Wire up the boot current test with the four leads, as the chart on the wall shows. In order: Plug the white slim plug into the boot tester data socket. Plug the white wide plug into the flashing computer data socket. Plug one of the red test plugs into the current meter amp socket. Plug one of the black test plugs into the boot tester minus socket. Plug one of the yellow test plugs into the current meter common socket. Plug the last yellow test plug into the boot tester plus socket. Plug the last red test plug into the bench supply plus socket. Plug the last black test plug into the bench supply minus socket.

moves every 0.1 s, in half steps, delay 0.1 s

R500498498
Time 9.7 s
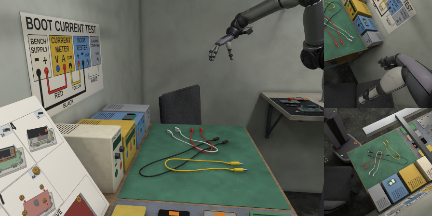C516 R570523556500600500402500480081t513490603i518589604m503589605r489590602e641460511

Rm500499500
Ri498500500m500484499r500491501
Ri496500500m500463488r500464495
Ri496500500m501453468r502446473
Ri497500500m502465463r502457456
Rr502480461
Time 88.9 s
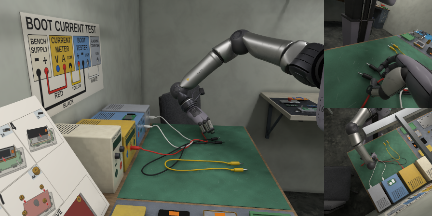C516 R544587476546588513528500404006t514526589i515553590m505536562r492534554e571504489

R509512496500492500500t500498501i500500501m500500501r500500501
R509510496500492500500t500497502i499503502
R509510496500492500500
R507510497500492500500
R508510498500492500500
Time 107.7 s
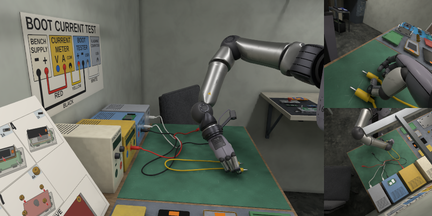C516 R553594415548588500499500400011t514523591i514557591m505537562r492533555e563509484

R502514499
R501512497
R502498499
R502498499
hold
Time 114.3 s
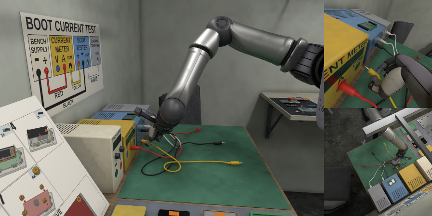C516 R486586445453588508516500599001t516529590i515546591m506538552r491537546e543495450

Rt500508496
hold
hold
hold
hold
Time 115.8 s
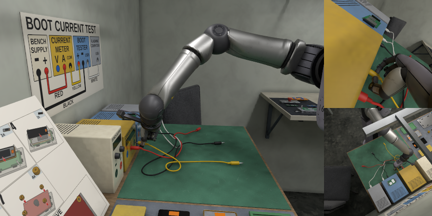C516 R482587445473596509527498596001t514528590i515546591m506538553r491537546e541501447

Rt503510495
Rt504512494i503489493
Rt504514493i503488492
R500498500t504518490i504485489
R495496498t504520488i504483487
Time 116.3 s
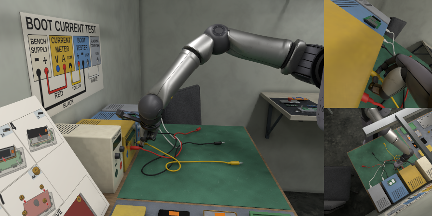C516 R482587445473596509527498596001t514528590i516546591m506538553r491537546e541501447

R488496499t505521487i505482486
R482494500
R478494500
R478496500
R478498500
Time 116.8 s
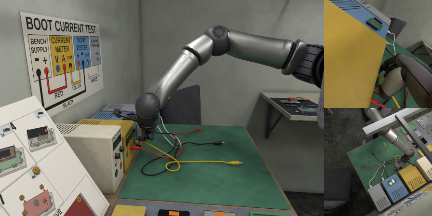C516 R480586445474596509527498596000t513529590i516546591m506538553r491537546e540502446

R478498500
hold
R494498501
R500498500
R500498500
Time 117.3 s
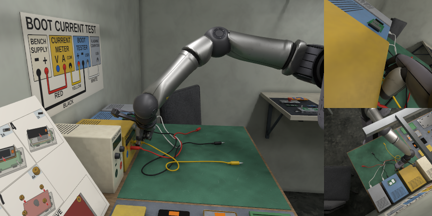C516 R479586445473596509527498596000t513529590i516546591m506538553r491537546e540503445

R500498500
hold
hold
R499498498
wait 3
Rt505517490i504484488
Rt502508497i502492496
Rt500499500i500500501
Rt500498500i499502500
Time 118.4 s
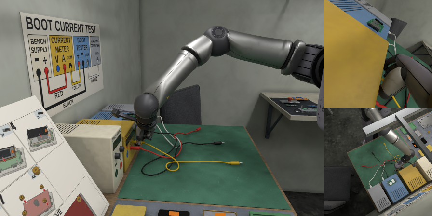C516 R479586445473596509527498596001t514529590i517547592m506538553r491537546e540502446

R499500498t500497499i498503499
Rt500496500i499503499
Rt500491501i499510499m500499503r500498503
Rt500495501i499509500m500500505r500499504
Ri499506500m500500505r500499504
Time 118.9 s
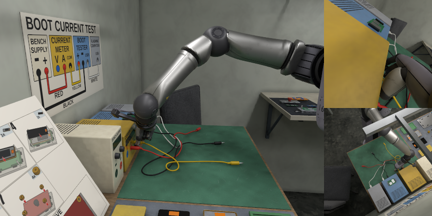C516 R479586446473596509527498596012t514522590i514556591m506537555r492535549e540502446

Rm500500505r500499505
Rm500499504r500499504
R511486495m500499504r500499504
R526474494500502500500t500498500
R550464489490516507500
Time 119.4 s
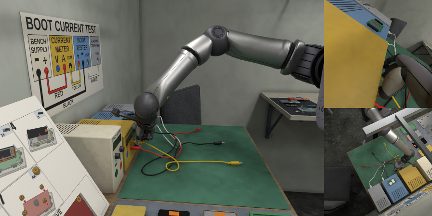C516 R481584445473596509527499596013t514521590i514558591m505536562r492534555e541500447

R571462486478534515500t500499500
R583468483469552519500
R584476482466564521500
R579484480465570519500
R573488481466572516500
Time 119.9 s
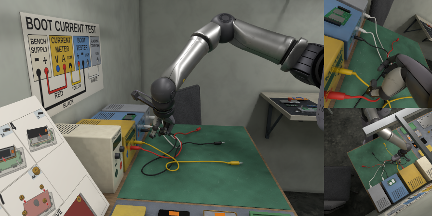C516 R497578442462592501559524577014t514520590i514558591m505536562r492534555e549492459

R568492481470574512500
R565494482471576509500
R560496482474578506500
R558496483477578502500
R556498482479580497500
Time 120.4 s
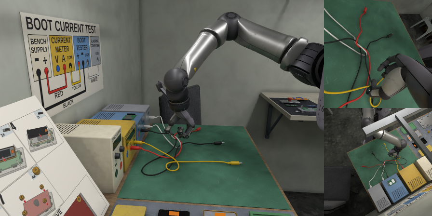C516 R511577438456590506588541525014t514520590i514558591m505536562r492534555e556491470

R554498483480580494500
R552500484480578492500t500501500
R553500486483578488500
R551502487484578485500
R550502485486578480500
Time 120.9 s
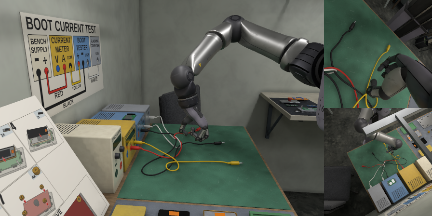C516 R522577436467593515588536470013t514521590i514558591m505536562r492534555e561492476

R550504485487576477500
R549504486490576474500
R549506486490574469500
R549508487493572466500
R549510487493570461500
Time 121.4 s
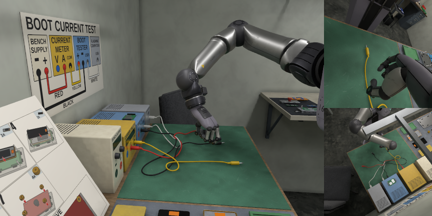C516 R534578433497598518560516422013t514521590i514558591m505536562r492534555e567496483

R549512487494570459500
R551514487496568455500
R552518488497564453500
R548528490500552458500
R542536491500540467500
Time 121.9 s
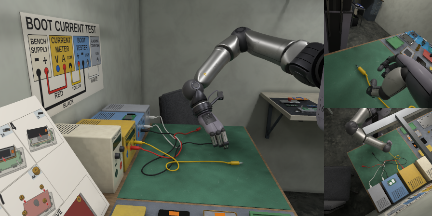C516 R546582430536593506514501401013t514521590i514558591m505536562r492534555e572501488

R528530493501524479500
R513516496
hold
R501500497
hold
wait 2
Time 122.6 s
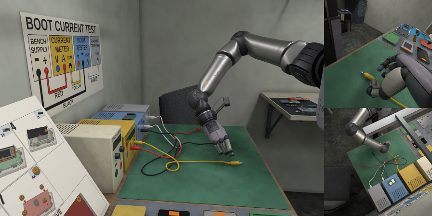C516 R551586429548588500500500400013t514521590i514558591m505536562r492534555e573505490

hold
R499500498
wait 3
R508516489
R516534481
R515542480499498498500
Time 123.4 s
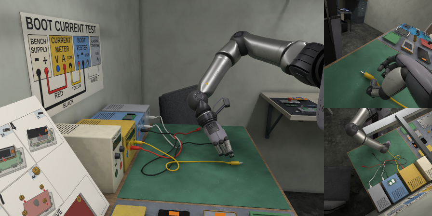C516 R552588428548588500500500400013t514521590i514558591m505536562r492534555e572505489

R509540487
R504530494
R503520496
R501510497
hold
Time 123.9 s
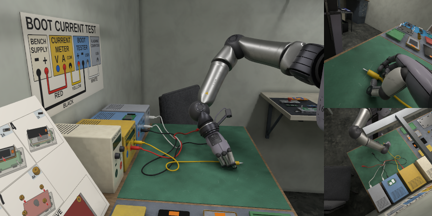C516 R553595426549587501501500400013t514521590i514558591m505536562r492534555e567508487

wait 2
Rt500504500i500496500
hold
Rt500504500i500496500
Rt500503500i501496500
Ri501496500
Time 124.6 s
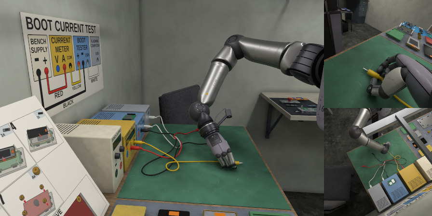C516 R553596426548588501501500400009t515523590i515554591m506536562r492534555e567508487

Rt499500500i501496500
Rt499497500i500496500
Ri500496500
Ri500496500
Ri501496501
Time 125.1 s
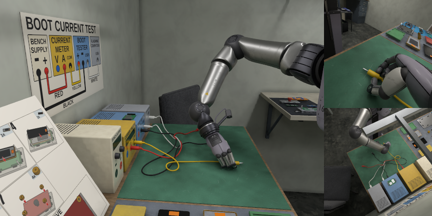C516 R553596426548588501501500400006t515523590i515549591m506536562r492534555e567508487

R500490500i501496500
R498476501t500500501i500499500
R496458502500492509500t501509497i501493495m500500499r500500499
R493446503500478522500t501514495i502490493m500500497r500500497
R488442508499464534500t501511495i502491494
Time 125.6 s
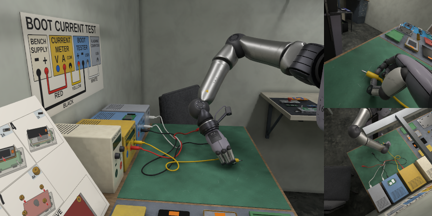C516 R553592426547588501502500400004t514523590i516544591m506536562r492534555e569506488

R483446510500454542500t501511495i502489493m500500497
R477452513502448546500t501513494i503487491m500500497r500500498
R475458517505446547500t501512494i503488491r500500498
R471462518506444546500t501510495i502489493m500500497r500500498
R467468520507442543500t501507496i502491494r500500498
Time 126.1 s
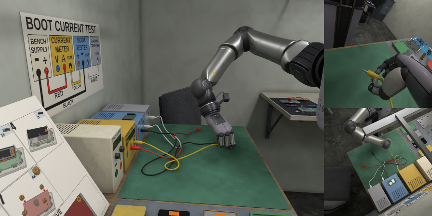C516 R547580430511599513539508408002t514526590i516544591m506536557r492534551e576499490

R464472522511440541500m500500497r500500498
R463476524514440538500r500501498
R461478525515440537500m500500498r500501498
R461482525518438533500
R459486526519438531500
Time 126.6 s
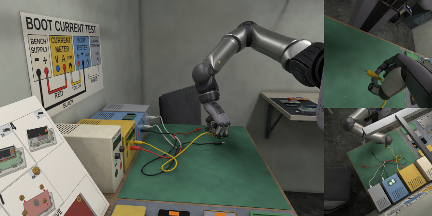C516 R537575436473595517570532436002t515526590i516544591m506537554r492535548e577495489

R459488526522436527500m500501499r500501499
R458490527523436525500
R456492528525436519500
R454496529527436516500
R454498529530436512500
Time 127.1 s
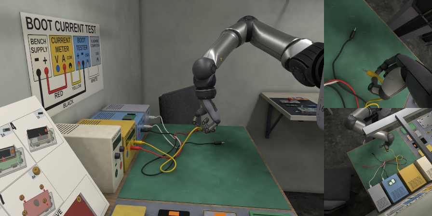C516 R527572442447584512582554483002t515526590i516544591m506537553r492536547e574491485

R454500529531436509500
R452500530532436507500
R452502530533436504500
R450504530536436501500
R448506531537438498500
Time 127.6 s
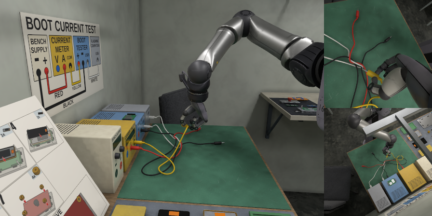C516 R515573449439579503574556537002t515526590i516544591m506537553r492536547e569487480

R448510531540440496500t500509495i502489492
R446512530541440494500t501511494i503488491
R444514531542442491500t501513493i503486489
R441518530542444486500t501515492i503484488
R441524530544444486500t501517490i504483486
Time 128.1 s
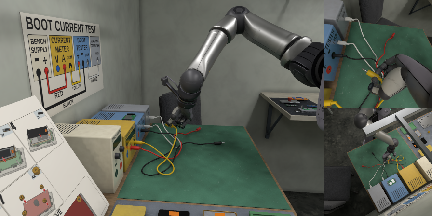C516 R503576456443582500548534581002t515526590i516544591m506537553r492536547e560485471

R440530529543448484500t501518489i504482485
R441534526543452484500t502518489
R447536519533464486500
R460532510519480493500
R476524505
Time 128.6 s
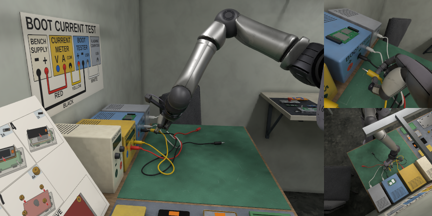C516 R490583462453588507517502599001t514527590i516545592m506537553r492536547e550491461

R490512503t502515491i504483486
Rt501511494i503486490m500501499
Rt500506496i502490493r500501499
Rt500506497
hold
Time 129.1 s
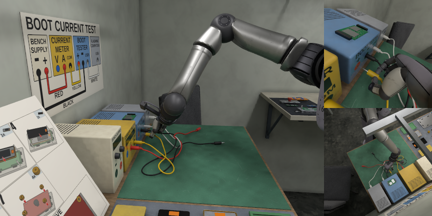C516 R488586463453588507515500599002t514527590i516545592m506538552r492536546e548492460

Ri502491494m500500501r500500501
hold
hold
hold
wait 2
R496498502501500493500
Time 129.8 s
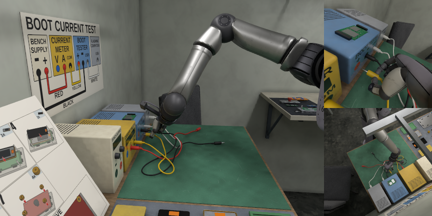C516 R488586463452588507516500599003t514526590i516544592m506538553r492537547e549492460

R490498503501500488500
R486498502499500489500
R486498502
R487498502
R487498500
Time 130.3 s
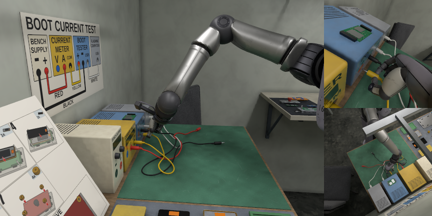C516 R486586464458590507516500599003t514526590i516544592m506538553r492537547e548493459

hold
hold
hold
R493498499
R486498498t501510495i503488492
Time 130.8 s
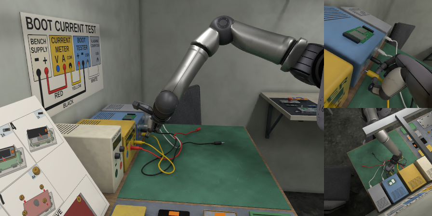C516 R484586464458590507516500599003t514526590i516544592m506538553r492537547e547494459

R480498496t501512494i503486490
R479498497t502514492i504485488
R479498497t502516491i504483486
R477498498t504518490i505481484
R477500498t504518489i505480483
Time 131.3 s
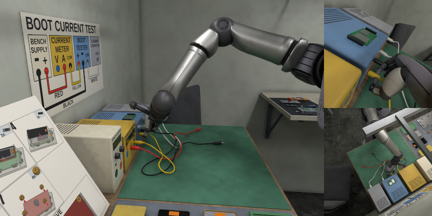C516 R482586464458590507516500599002t513527590i516545592m506538553r492537547e546495458

hold
R490498498
R497498499
R499500498
hold
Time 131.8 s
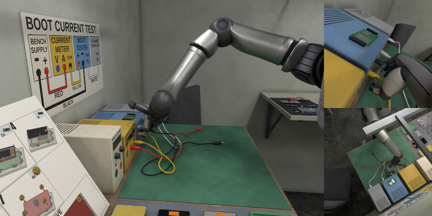C516 R481586464458590507516500599002t513527590i516545592m506538553r492537547e546496457

hold
hold
R499498498
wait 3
Rt502511494i503487490
Rt500502499i500497499
Rt500499500i500501500
R499500498t500497500i500502500
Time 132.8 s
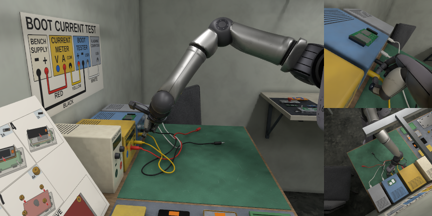C516 R481585464457590507516500599002t513527590i516545592m506538553r492537547e546495458

Rt500496500i500503500
Rt500494500i499508500m500499501r500499501
Rt500492501i498513499m500499505r500498504
Rt501497500i499509499m500498506r500498505
Rt501501500m500499506r500498506
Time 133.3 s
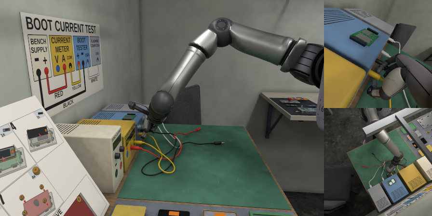C516 R481586464458590507516500599013t513520590i515554592m506538554r492536548e546495458

Rm500500505
R506494504r500500503
R516480506i499503501r500500502
R535468512498508501500
R557460526493530503500
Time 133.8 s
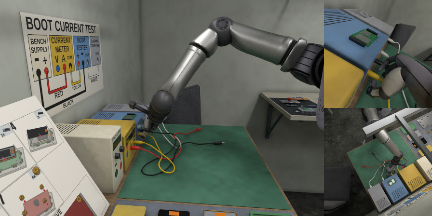C516 R482585464458590507516500599014t514521590i514557591m506537562r492534555e547494458

R573462536488554503500i500499500
R578470542487570504500
R575480546488578503500
R570488544490582503500
R565494544492584502500m500500501
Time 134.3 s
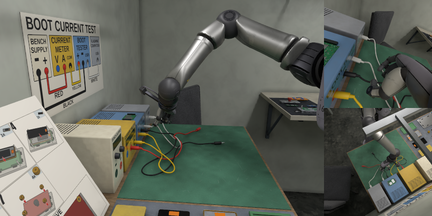C516 R498577474460590518557509582014t514521590i514558592m506537562r492534555e555489468

R562496541494584501500
R557498541496582500500
R555500540499582498500
R555502540500582496500
R555504540501582493500
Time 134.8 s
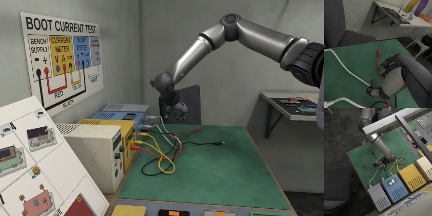C516 R512577484477591535595512531014t514521590i514558592m506537563r492534555e557493473

R553506541501582493500
R551510542502582490500
R552514544504582489500
R553518546505582487500
R552524544506574486500
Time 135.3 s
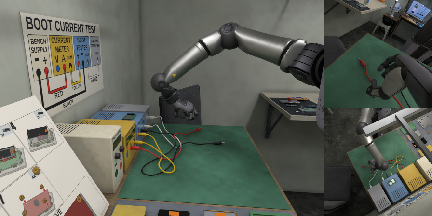C516 R523579493506591541596506473014t514521590i514558592m506537563r492534555e558499477

R548534539506558486500
R536536529505540491500
R521524516
R509510505502508499500
hold
